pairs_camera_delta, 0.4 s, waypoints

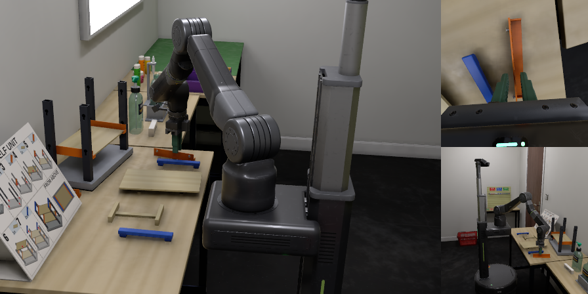R -161 5 2233, -3 93 38, 32 -35 88, 20. Base. Camera 1669, 3 -93 -37

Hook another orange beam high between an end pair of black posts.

position x=+0 y=+17 z=+7 rotation rx=+0.1 ry=+0.0 rz=+0.1 | base forward=+0 left=+0 turn_left=+0.0
